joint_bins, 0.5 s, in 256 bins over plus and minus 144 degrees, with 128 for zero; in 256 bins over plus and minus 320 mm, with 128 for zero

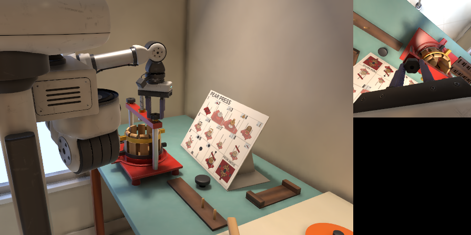R joints -103 102 75 111 74 99 124, 551 315 1015, 0 1 -100, -71 71 0, 36. Torso joints 609. Base. Camera 106 -592 1349, 48 82 -32, 87 -50 2

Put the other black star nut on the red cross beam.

128 127 127 128 129 129 153 122 128 128 128 128
